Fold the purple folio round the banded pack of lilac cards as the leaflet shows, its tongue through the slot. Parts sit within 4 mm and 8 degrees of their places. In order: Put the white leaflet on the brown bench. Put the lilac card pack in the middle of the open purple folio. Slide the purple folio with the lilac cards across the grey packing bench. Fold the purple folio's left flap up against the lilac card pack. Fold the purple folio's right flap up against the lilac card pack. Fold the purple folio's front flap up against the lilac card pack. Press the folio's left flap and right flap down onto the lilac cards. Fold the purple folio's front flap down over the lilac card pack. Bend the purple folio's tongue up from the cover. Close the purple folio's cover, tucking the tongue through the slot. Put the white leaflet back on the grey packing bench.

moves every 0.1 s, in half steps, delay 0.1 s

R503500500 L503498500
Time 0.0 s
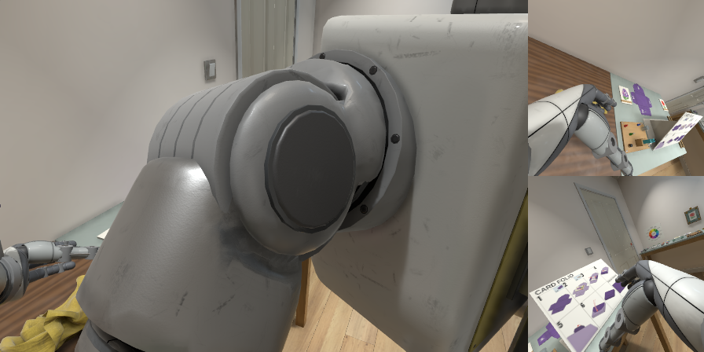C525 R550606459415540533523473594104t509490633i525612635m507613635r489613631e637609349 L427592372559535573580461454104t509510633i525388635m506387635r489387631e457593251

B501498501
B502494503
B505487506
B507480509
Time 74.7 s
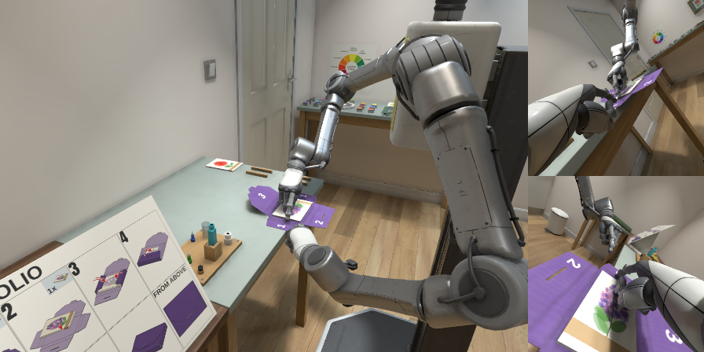C525 R525654508491598482460480411000t527586602i531619631m505543570r489541563e579564601 L527658456486581556520558421000t527414601i531381631m505457569r490459563e589595352

R502504499500500500500 L492538520504506500500
Ri499498501 L491510542
L488492545
L492484526
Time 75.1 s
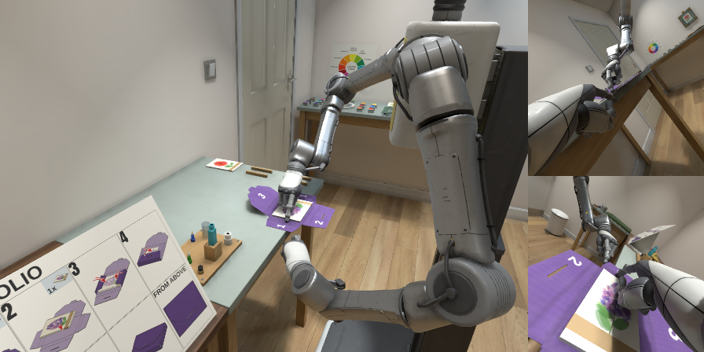C525 R525655508491598480460478411000t527586602i531620630m505543570r489541563e580565601 L524667461489578561514562423000t527414601i531381631m505457569r490459563e585602361

Ri500497502 L498480505i500501501
L501476502
L500476504i501499500
Ri500498501 L496476511i501498499
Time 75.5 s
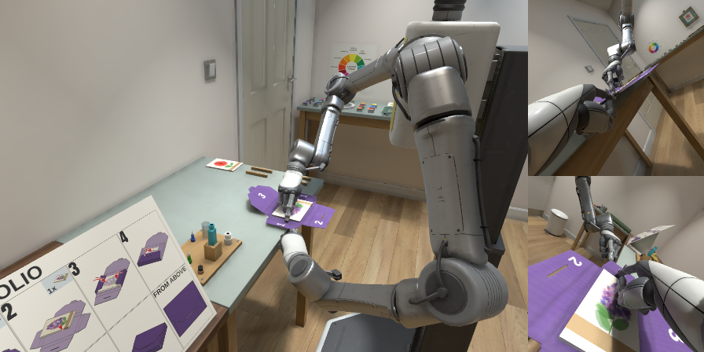C525 R525654508491598480460478411000t527586602i531620631m505543570r489541563e580565601 L523663464489579561514562423000t527414601i531383632m505457569r490459563e583602360

L493478514i500497499
Ri501499500 L493482517i499496499
L496484520
Ri501498500 L496488520i500497499
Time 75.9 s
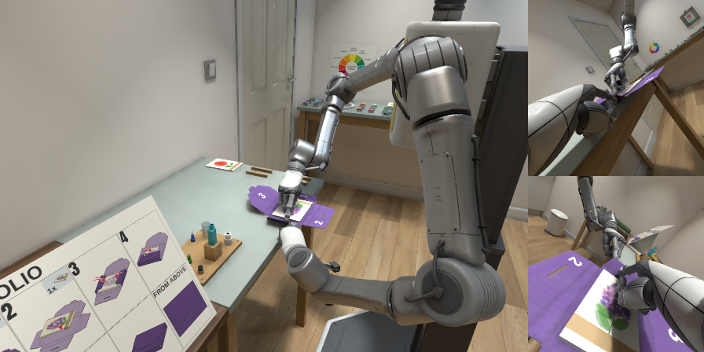C525 R525654508491598480460478411000t527586602i531620631m505543570r489541563e580565601 L522660466489579561514562423000t527414601i531382632m505457569r490459563e580601359

Ri500496501 L499490516i500496498
L500494509i501496498
hold
hold
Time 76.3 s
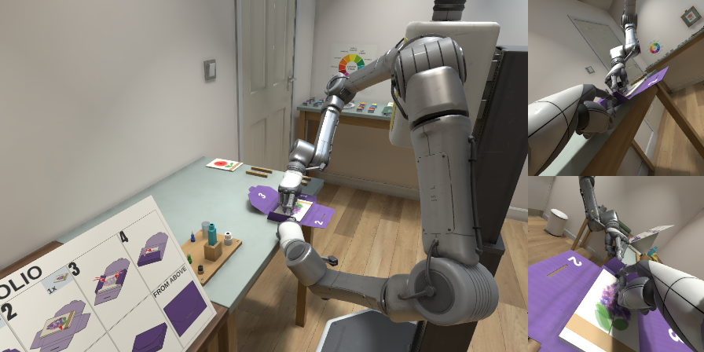C525 R525654508491598480460478411000t527586602i531619630m505543570r489541563e580565601 L521658470489579561514562423000t527414601i530381631m505457569r490459563e578601359

hold
Ri500496502
L504498503i501498499
L504498509
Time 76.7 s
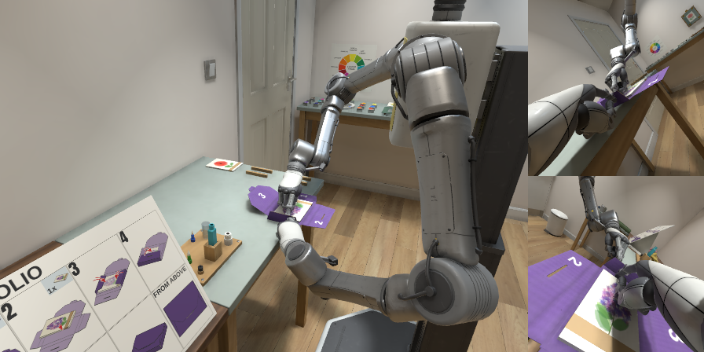C525 R525654508491598480460478411000t527586602i531619631m505543570r489541563e580565601 L521658470489579561515562423000t527414601i531381631m505457569r490459563e578601359

L506498513
hold
L504500503i501499499
hold
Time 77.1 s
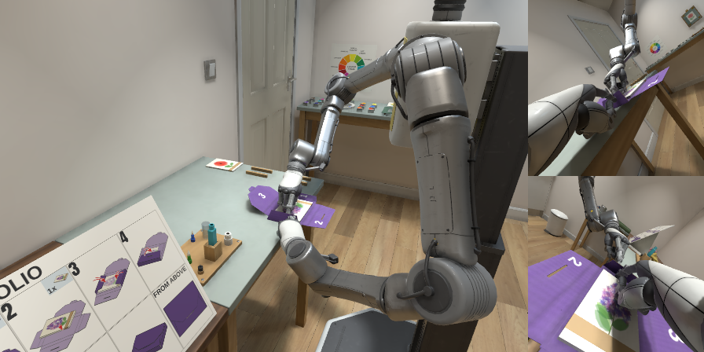C525 R525654508491598480460478411000t527586602i531619631m505543570r489541563e580565601 L522658471489578561515562423000t527414601i531380630m505457569r490459563e578602360

hold
Li501500500
Ri501495501
L503500501i501501501
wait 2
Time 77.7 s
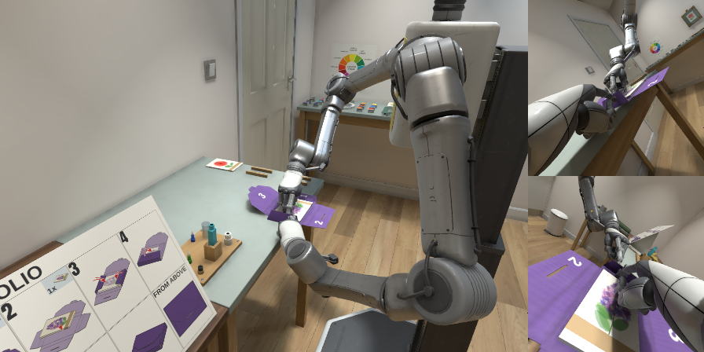C525 R525654508491598480460478411000t527586602i531619631m505543570r489541563e580565601 L522658471489578561515562423000t527414601i531380630m505457569r490459563e578602360

Ri500495502 Li500502501
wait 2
L502500486
R503502501i500495502 L504504467
R503498501 L508516456
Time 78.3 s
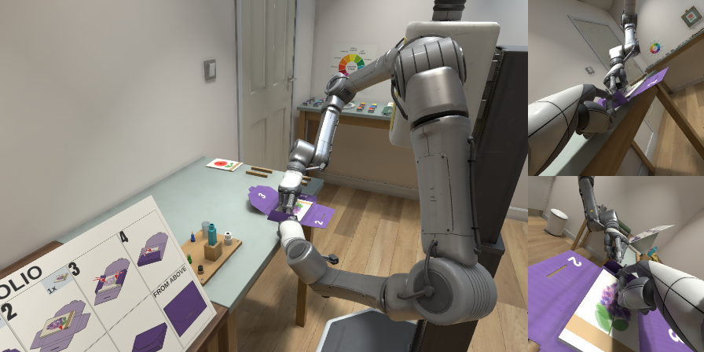C525 R525654508491598480460478411000t527586602i531619631m505543570r489541563e580565601 L522658471489578561515562423000t527414601i531381631m505457569r490459563e579602360

R503492501 L511528459500498500500
R504476505 L517534481501488502500
R508464512 L522530505504478503500
R520468537i500502500 L530530521505470502500
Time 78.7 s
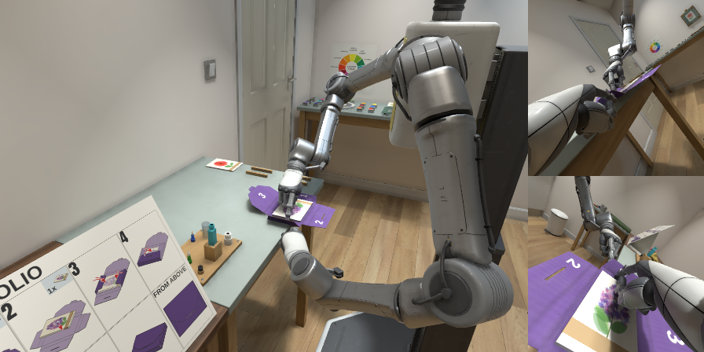C525 R525653508491598481460479411000t527586602i531615632m505543570r489541563e580563602 L524663463487578561517562424000t527414601i531382631m505457569r490459563e586601360

R533484560i500504499 L533528527505468502500
R533504560 L534522528505468502500
R522518541i500502499 L530514526504468503500
R512526521 L519506516504478503500
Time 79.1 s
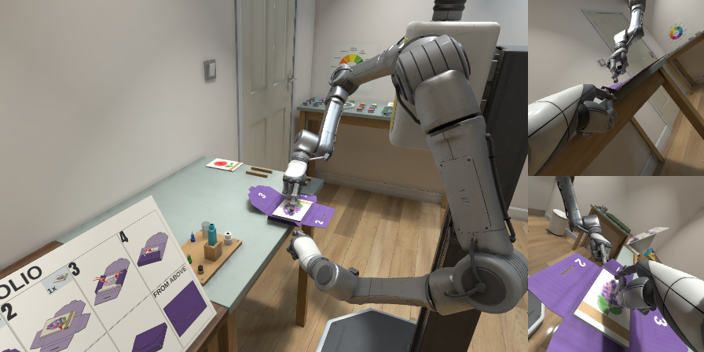C525 R530649518491598481460479411000t527586602i531617632m505543570r489541563e586557608 L529668468473575560531566432000t527414601i531382631m505457569r490459563e607606375

R506526508
R503516501 L500492500
L497484499
L499478498
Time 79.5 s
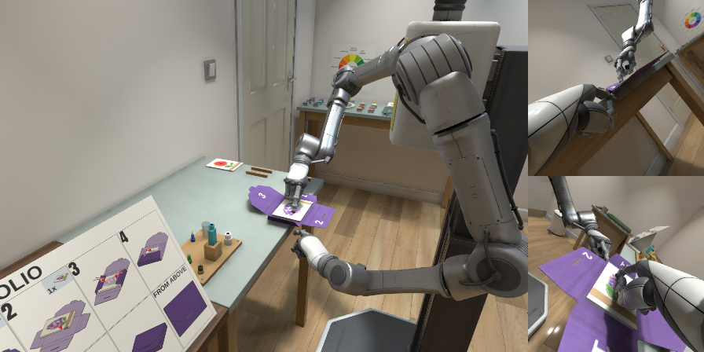C525 R532653521491598480460478411000t527586602i531621630m505543570r489541563e588558608 L531669470466574558537567436000t527414601i531382631m505457569r490459563e616606383

R502506499i499497501 L498476496
L492474502
Ri499496501 L485476510
Ri500495502 L482478518500500500500i500499499
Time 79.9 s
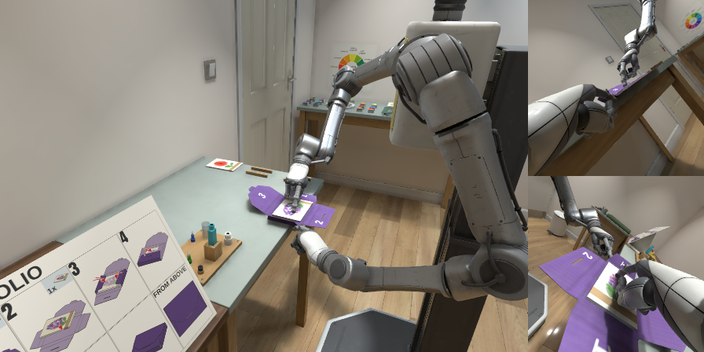C525 R532653521491597480460478411000t527586602i531621630m505543570r489541563e588559608 L530664470467574558537567436000t527414601i531382632m505457569r490459563e615605380

L484482521i500497499
Ri500495502 L491484522i501495498
Ri500495502 L499488521
Ri500494502 L507494519i502495498
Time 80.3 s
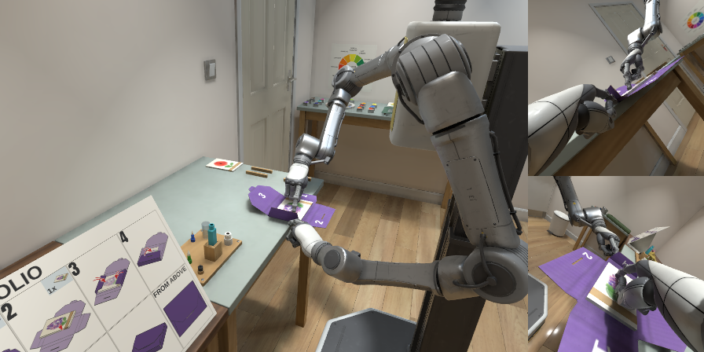C525 R532653521491597479460477411000t527586602i531620630m505543570r489541563e588559608 L527661474467574558537567436000t527414601i530384632m505457569r490459563e612606379

L509498518i502496498
L508498512i502496498
Ri499494503
hold
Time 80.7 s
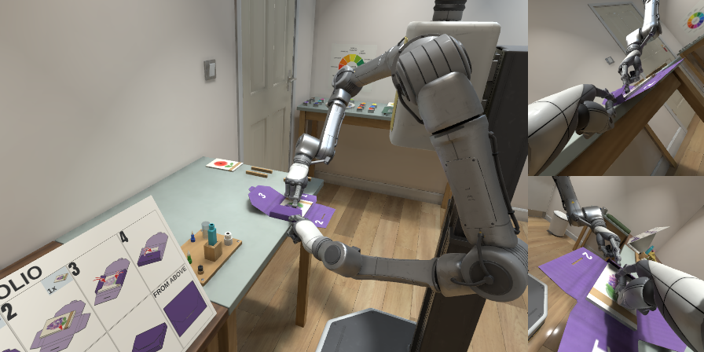C525 R532653521491597479460477411000t527586602i531620630m505543570r489541563e588559608 L528660477467574558537567436000t527414601i531381630m505457569r490459563e612607381

Ri499493503
hold
L498498487i502499500
L494494474
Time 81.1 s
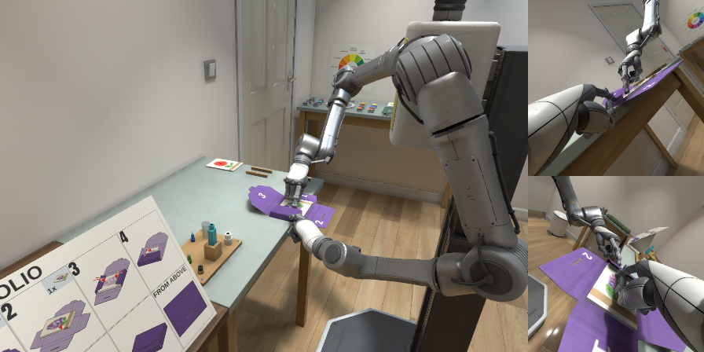C525 R532653521491597479460477411000t527586602i531620631m505543570r489541563e588559608 L528660477467574558537567436000t527414601i531379630m505457569r490459563e612607381

R500502500i499493502 L492486470i501500501
R499496498 L492480475i500502501
R500492500i499493502 L495484485i499503501
R502486499 L497490493500502500500
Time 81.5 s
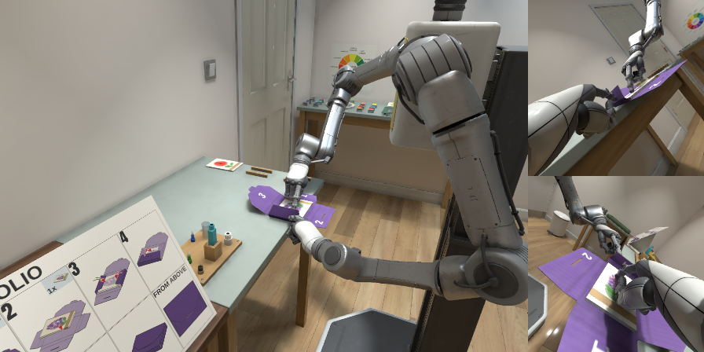C525 R531653520491597479460478411000t527586602i531618631m505543570r489541563e588558608 L527658473467574558537567436000t527414601i533379630m505457569r490459563e612605376

R502476499 L493486486495512498500i499501500e454490455
R504468500i500500501 L488472475488524494500
R515468513498504501500i501504499 L481452484483532493500
R532472525495508503500i501505498 L478436506483534493500
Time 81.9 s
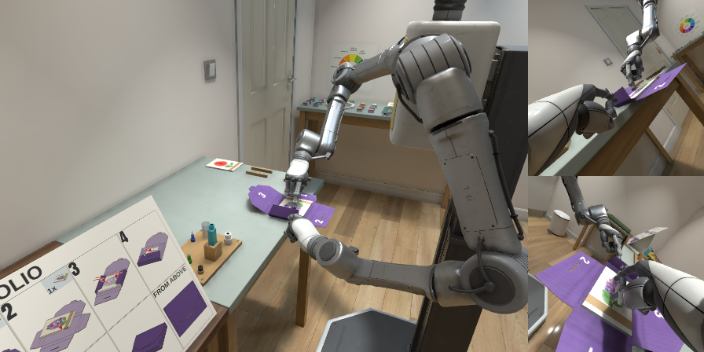C525 R532648521491598481460479411000t527586602i530613633m505543570r489541563e588555610 L526654470473577557533564430000t527414601i531381631m505457569r490459563e602603366

R548488539489516505500 L487438533484534494500
R559504545486520507500 L496452553482534495500
R565514549485522510500i500501500 L503470563483534497500
R564514549485524510500 L504482564483534497500
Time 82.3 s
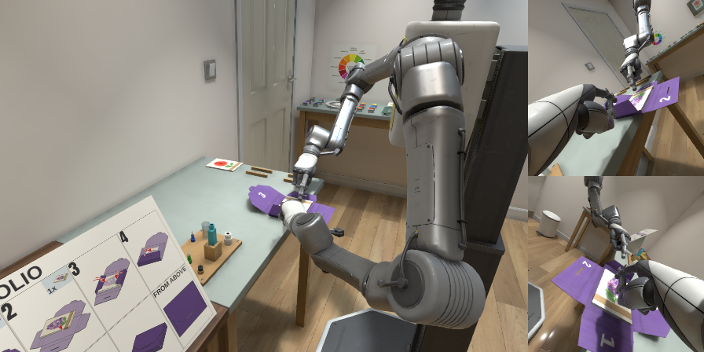C525 R540645527486596476452472417000t527586602i531618631m505543570r489541563e607557615 L523643475489585552517553417000t527414601i531381631m505457569r490459563e559591350

R563514548487524511500 L508492567483536497500
R563514543487524511500 L508498567481536498500
R563514543486524513500 L508504567480536501500
R561514544486524513500 L508508567481536502500
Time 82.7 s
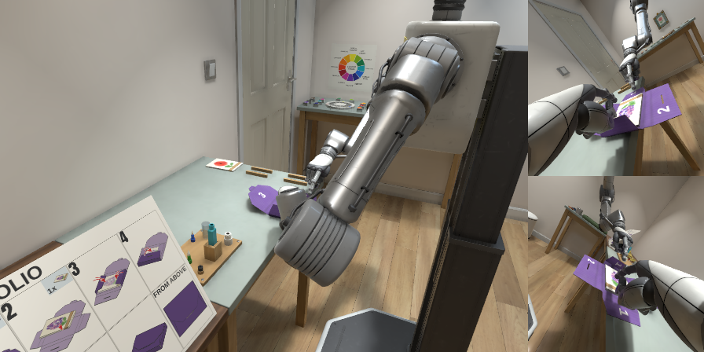C525 R552648537476592470442461428000t527586602i531619631m505543570r489541563e636565613 L524642488501591542497542409000t527414601i531381631m505457569r490459563e518578363

R561514544488524512500 L509510571481536502500
R559516540489524514500 L510510573481534502500
R549530534489524514500 L510510573482534504500
R539548526489524514500 L511512570483534506500
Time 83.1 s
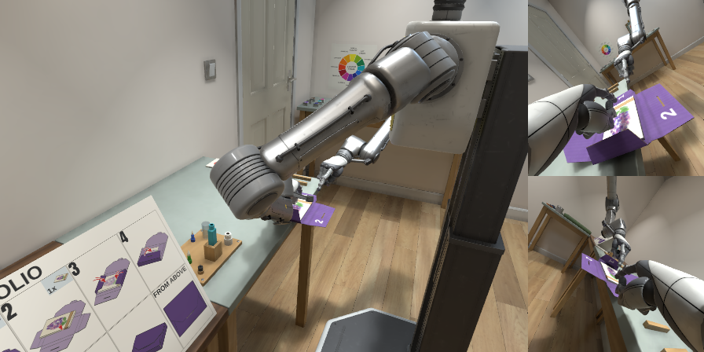C525 R563650545463587467435450443000t527586602i531619631m505543570r489541563e661569604 L526644501508595529474530408000t527414601i531381631m505457569r490459563e493565390

R522560509492524515500 L512522558487522504500
R508562494493524514500 L513530540495510503500
R498550487495518509500 L511532519
R494534487 L505530502
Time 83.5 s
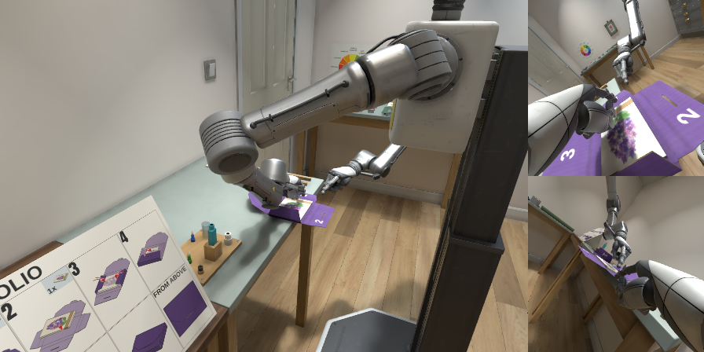C525 R567661549449580468432440457000t527586602i531619631m505543570r489541563e672580591 L528649513509598519459521411000t527414601i531381631m505457569r490459563e485559414

R475514485 L502526499
R457498479 L502524499
R463488482 L502516499
R485484492 L501508497i499502501
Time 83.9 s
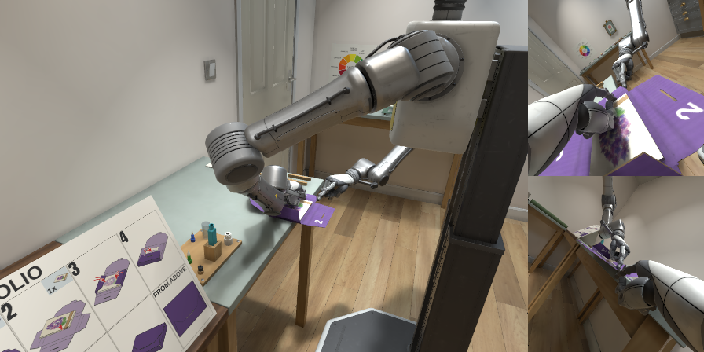C525 R563665546447579469432439460000t527586602i531618631m505543570r489541563e670587586 L529655514509598519459521411000t527414601i532380630m505457569r490459563e488565415

R497478499
R499476498i499502499
R494476496 Li500505502
R487476495
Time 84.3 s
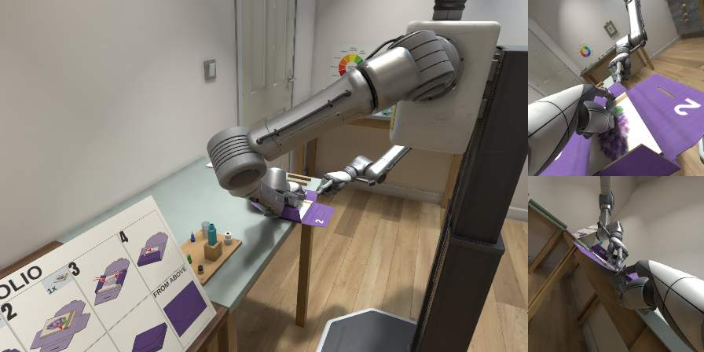C525 R561662545447579469432439460000t527586602i531617632m505543570r489541563e670586587 L529655514510597520459523412000t527414601i531377629m505457569r490459563e488567414

R481478493i499503499 Li500506503
R482482491i500504498 Li500507503
R484486490 Li500508503
R487490491i501505498 Li499508503
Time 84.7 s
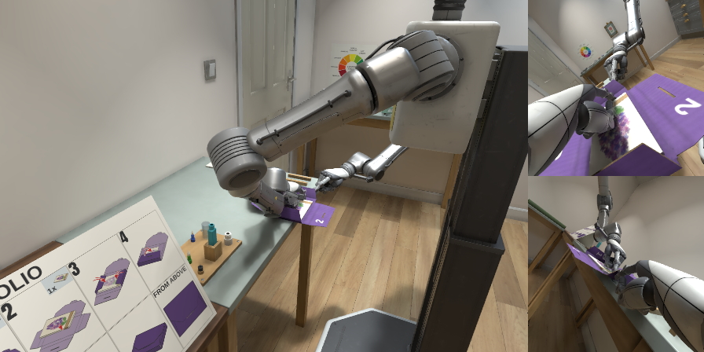C525 R557658544447579469432439460000t527586602i530616632m505543570r489541563e670586587 L529655514510597521459523412000t527414601i531378630m505457569r490459563e489567413

Ri501505498 Li499509504
Li499509504
R499498498i501504499 Li499510504
Ri501503499 Li500508503
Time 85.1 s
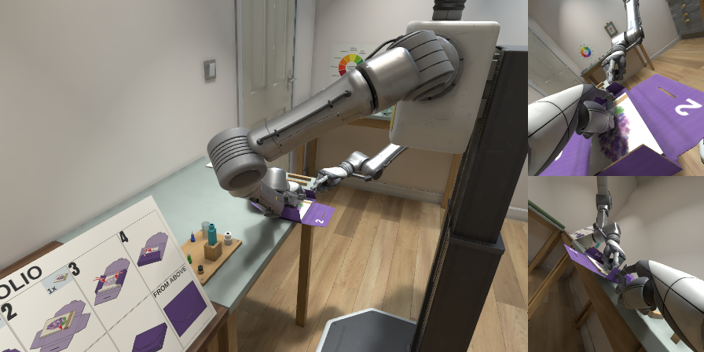C525 R556657543447579469432439460000t527586602i530619631m505543570r489541563e669586587 L529655514510597521459523412000t527414601i531379631m505457569r490459563e489567413

hold
hold
Ri501501500
R504498500i501500500 Li499508503
R514500507
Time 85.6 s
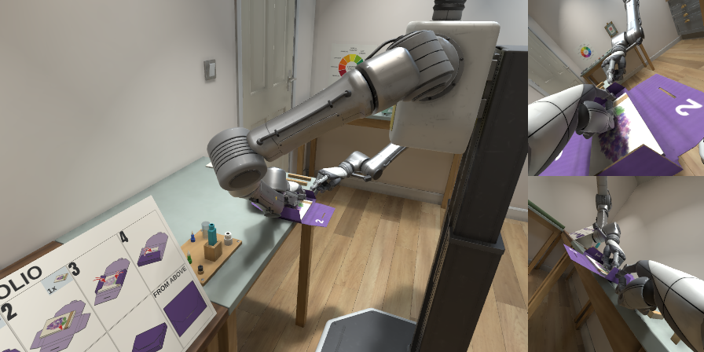C525 R555657543447579469432439460000t527586602i531621630m505543570r489541563e669586587 L529655514510597521459523412000t527414601i532379631m505457569r490459563e489567413

R524506513i501499500 L500504496i499509503
R534522515 L500500496
R533532509499504503500i501499501 L500490496
R521534492499514503500i500499501 L498474492i499510502
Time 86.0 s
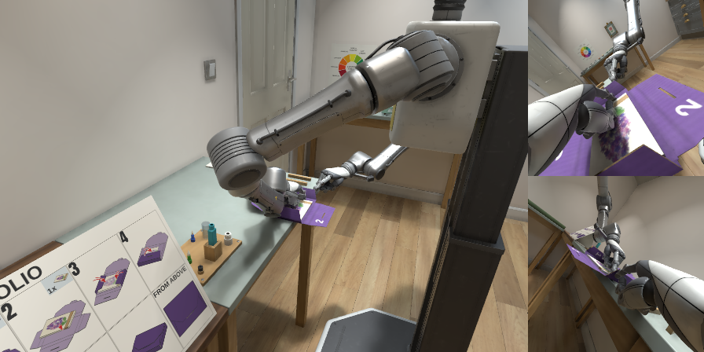C525 R560658545447579469432439460000t527586602i532620630m505543570r489541563e671585588 L529655514510597521459523412000t527414601i531380631m505457569r490459563e488567413

R508530474498526505500 L492466479i499509502
R502526462498532505500i499499500 L483472451498500501500i500501500
R502524457499532507500 L478490435i501494498
R500518458501532506500 L480510445i501492498
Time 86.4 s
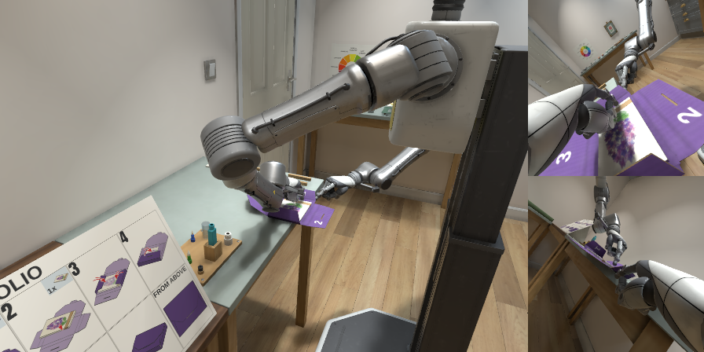C525 R562665542441577476429436472000t527586602i532619631m505543570r489541563e679593572 L527650510509598519459521411000t527414601i530390633m505457569r490459563e486560410

R501512466500528504500 L489524468
L495528485
R500496496 L497522493
R499488503
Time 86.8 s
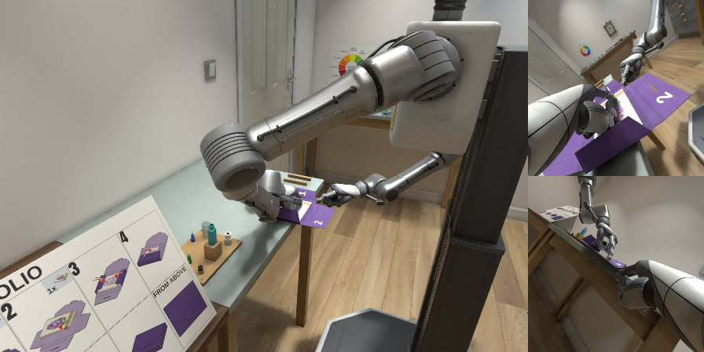C525 R562668536435575486427433485000t527586602i531618631m505543570r489541563e684600550 L524653502509598520459522411000t527414601i532380630m505457569r490459563e488562402

R499482503 L500510500
R501478502 Li499506502
R496476502
R488476503 Li498507503
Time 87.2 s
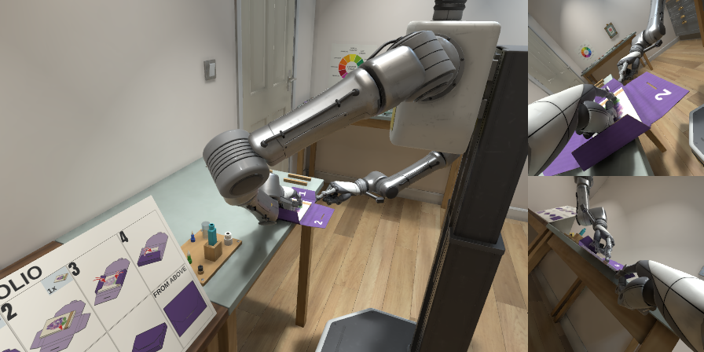C525 R561665537435575487427433485000t527586602i531618631m505543570r489541563e685599550 L524654502510597521459523412000t527414601i532377629m505457569r490459563e489564400

R479476503 Li498506503
R473478500
R474482497i501503499 Li498508503
R480486492 Li498510504
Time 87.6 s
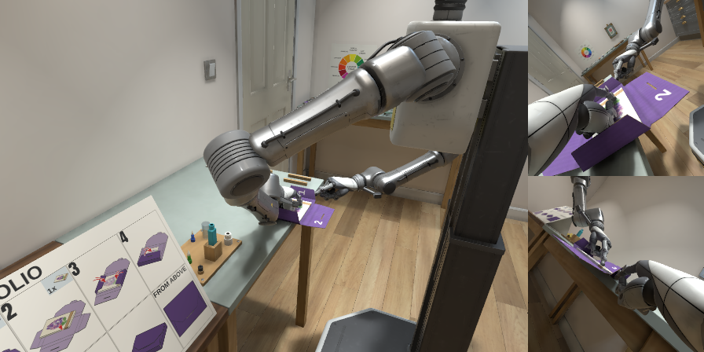C525 R558660537435575487427433485000t527586602i530615632m505543570r489541563e685599551 L524654502510597521459523412000t527414601i532377629m505457569r490459563e489564400

R487492486i502505498 Li498510504
R491498482 Li498510504
R494504483 Li498511504
R497504488 Li498511504
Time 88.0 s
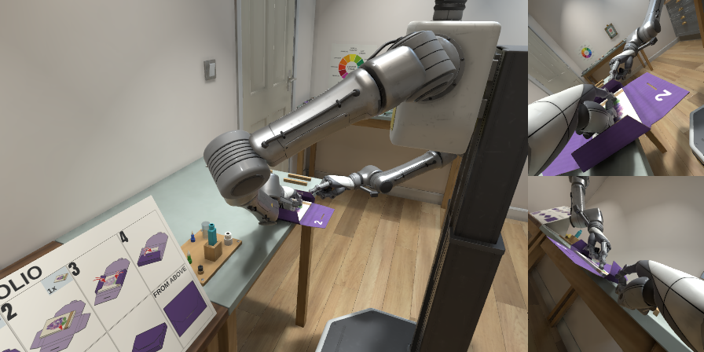C525 R554658535435574487427433485000t527586602i531620630m505543570r489541563e683601549 L524654502510597521459524412000t527414601i531378630m505457569r490459563e489564400

Li498512504
hold
Ri501498501 Li498513504
R504500505
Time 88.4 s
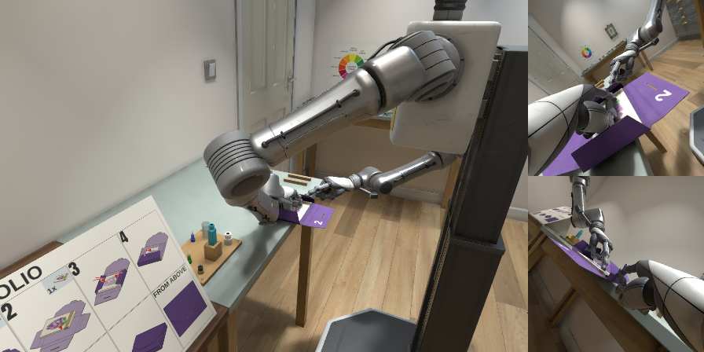C525 R554659534434574486427433485000t527586602i531622630m505543570r489541563e683602548 L524653502510597521459524412000t527414601i531379630m505457569r490459563e489565400

R512496516i501497502 Li498513504
R524494522i501496502
R540492514501498497500 L499506498i498514505
R557494499501496497500i500499500 L497506499
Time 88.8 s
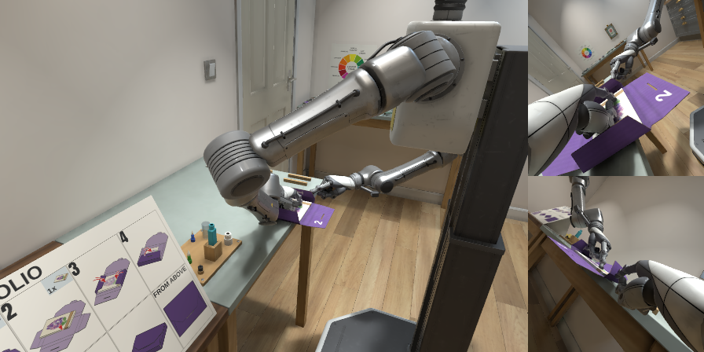C525 R556658536435575487427433485000t527586602i532619631m505543570r489541563e684600550 L524653502511597521459524412000t527414601i531380630m505457569r490459563e489565400

R572498483502494495500i499500500 L488506503
R572508470502494495500 L477508507i497514504
R549524454500494496500 L466508512
R521536452500496496500 L460508515
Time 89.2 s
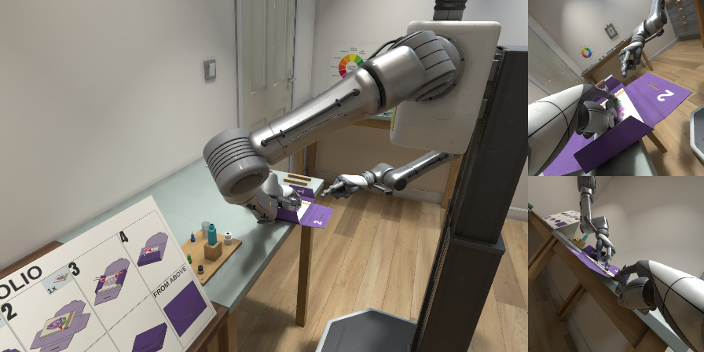C525 R570658534438577485425436482000t527586602i531618631m505543570r489541563e693592551 L522653503510597521459523412000t527414601i533381631m505457569r490459563e489564401

R501536464502494495500 L459510515i495512504
R493528481 L465510515
R494514492 L472508511
L481508507i494512503
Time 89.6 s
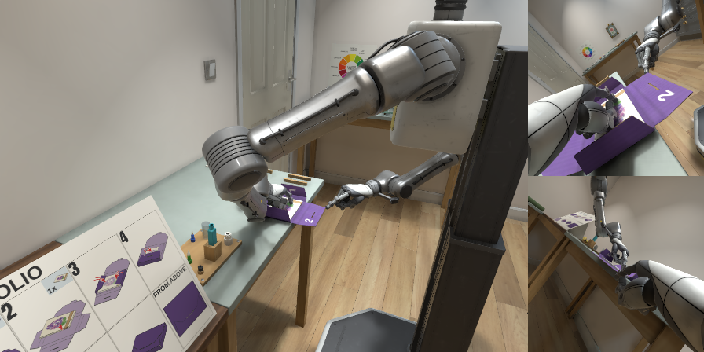C525 R572665526440579484424438479000t527586602i531618632m505543570r489541563e692594548 L515653506511597521458524412000t527414601i533382631m505457569r490459563e488563403

L494508501
L502504499
L501500497i496510503
R500500500 L499496498i497510503
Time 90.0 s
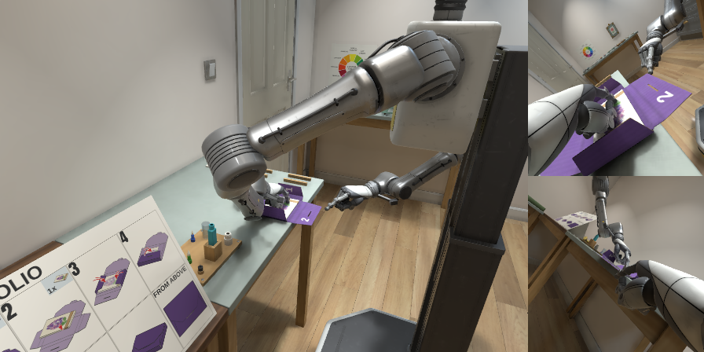C525 R571666526440579484424438479000t527586602i531618632m505543570r489541563e691595548 L514653506511597521459523412000t527414601i530383632m505457569r490459563e488563404

L499492498
L504490500496504500500i499507502
L515490508490514494500e484476541
L529490515486524489500i501500500e480472565
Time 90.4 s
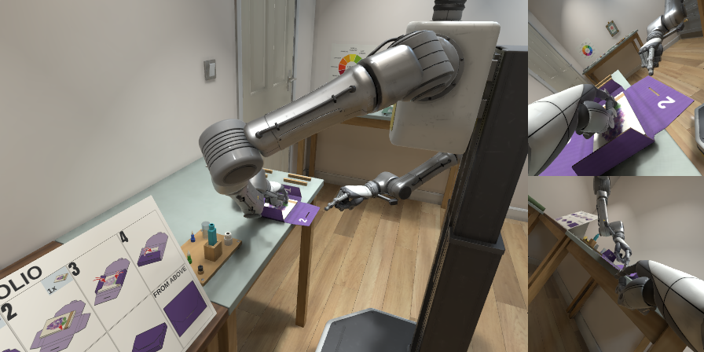C525 R571666526441579484424438479000t527586602i531618632m505543570r489541563e691595548 L514651506510598519458522412000t527414601i527390634m505457569r490459563e486560405

L538490519485528487500i502497499e481468580
L539494517485530487500i503492498e485472585
L528504513483530488500i503491498e495486582
L515512508484524490500i502493498e501496568
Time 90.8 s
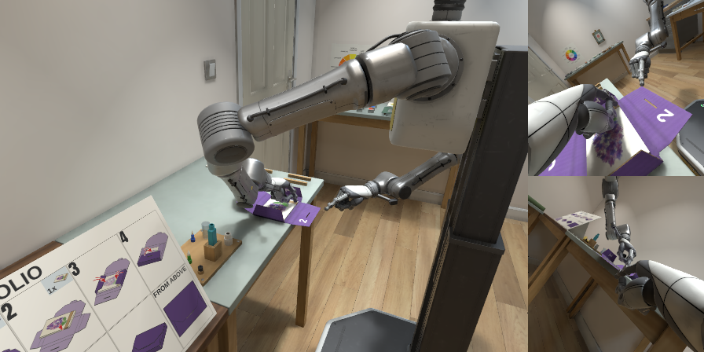C525 R571666526441579484424438479000t527586602i531618632m505543570r489541563e691595548 L521650509521598507444518419000t527414601i529388633m505457569r490459563e483554419

L506508504490514494500e503500543
Le501500515
hold
hold
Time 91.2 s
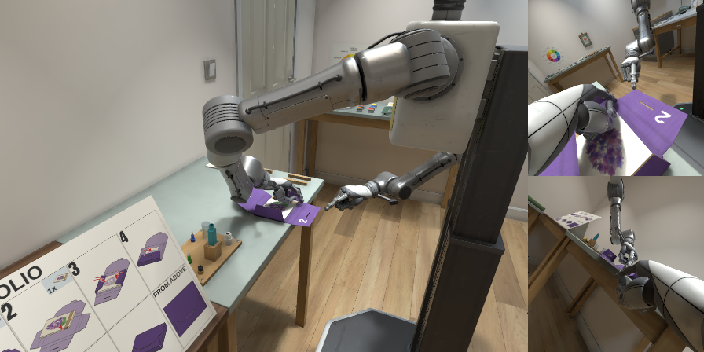C525 R571666526441579484424438479000t527586602i531618632m505543570r489541563e691595548 L523652510526597498436515425000t527414601i531382631m505457569r490459563e483554429

hold
hold
R502500499
R502500499
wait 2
R492500493 L499504494
R484500485 L497510488502502499500
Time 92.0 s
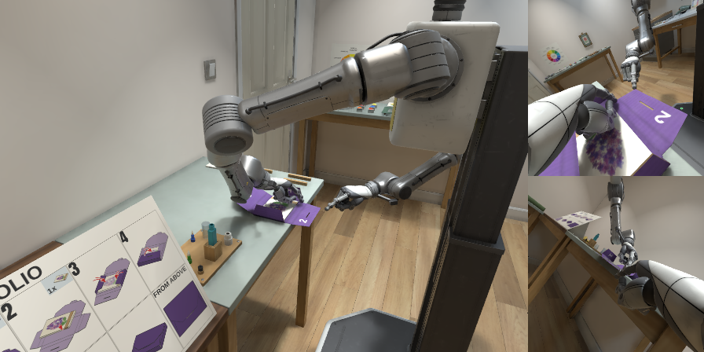C525 R571666526441579484424438479000t527586602i531618632m505543570r489541563e692595548 L523652510526597498436515425000t527414601i531381631m505457569r490459563e483554428

R479498479 L497516490
R476496478500502500500 L499514494
R465494479 L504508498
R458492482 L502504499
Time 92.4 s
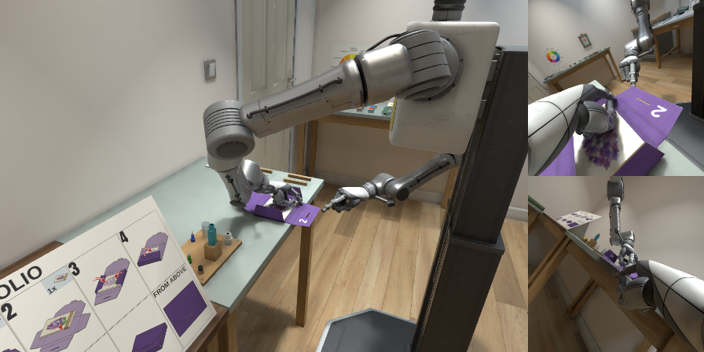C525 R567666523441579484424438479000t527586602i531618632m505543570r489541563e689598545 L522654509526596498435516425000t527414601i531381631m505457569r490459563e484556427

R467484487
R486476493i500501499
R495470498i500502499
R496464500 Li499502501
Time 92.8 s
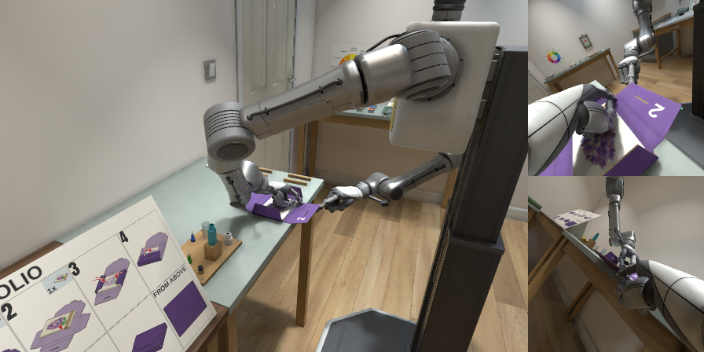C525 R561663520441579484424438479000t527586602i531617632m505543570r489541563e686601542 L522654509527596499436517425000t527414601i532380631m505457569r490459563e484557427

R493464503i501503499
R487466506 Li499503501
R482470509i501503498
R479474508
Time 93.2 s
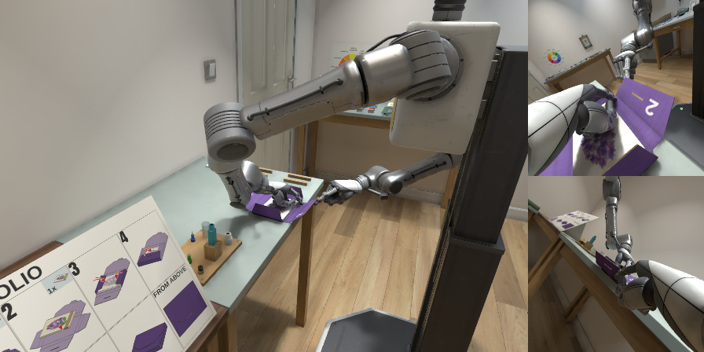C525 R559657521441579484424439479000t527586602i531618632m505543570r489541563e687600543 L522654509527596499436517425000t527414601i531380631m505457569r490459563e484557427

R478480510 Li499503501
R477484511i499503499
R478490510i499502499 Li499504501
R482494509
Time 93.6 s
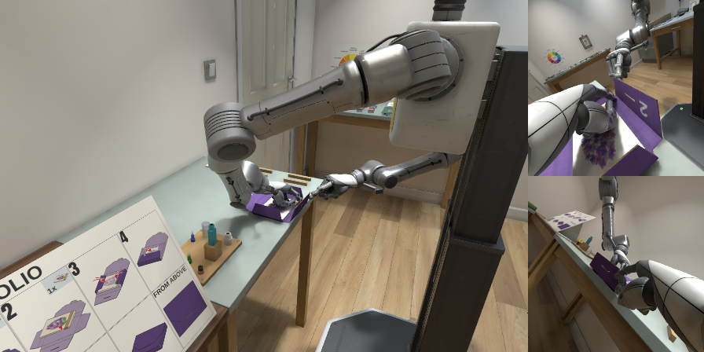C525 R555653523441579484424438479000t527586602i532617631m505543570r489541563e685601545 L522654509527596499436517425000t527414601i531380630m505457569r490459563e484557427

R489496505500500500500i499502500
Ri499504500 Li499505502
Ri498503500
hold
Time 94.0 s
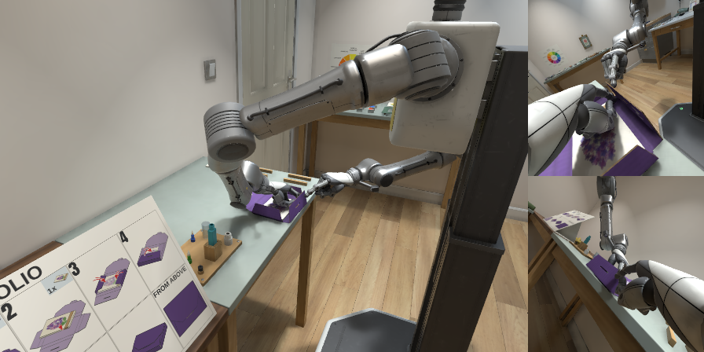C525 R552652525441579484424439479000t527586602i532619631m505543570r489541563e683602547 L522654509527596499436517425000t527414601i531381630m505457569r490459563e484557427

Li499505502
R513502494
R529508491
R540522487i499500500 L501498497
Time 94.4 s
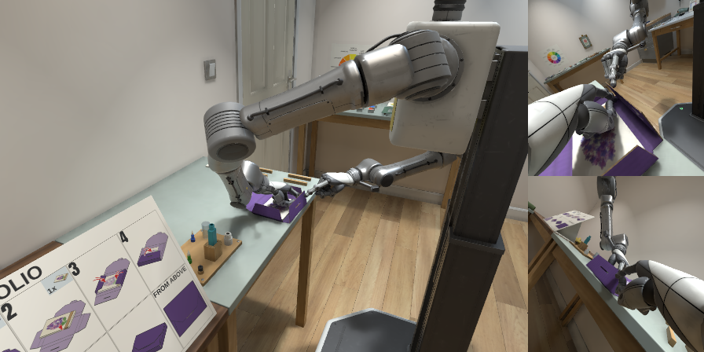C525 R553652524441579484424439479000t527586602i531621631m505543570r489541563e683602546 L522654509527596499436517425000t527414601i531381631m505457569r490459563e484557427

R543538488i500499500 L501492497i499505502
R527544496498498501500 L492480502503500505500i499504502
R508540507498492501500i501499500 L482464509510500511500
R487538515499490503500i501499500 L456464523515500513500i500498500
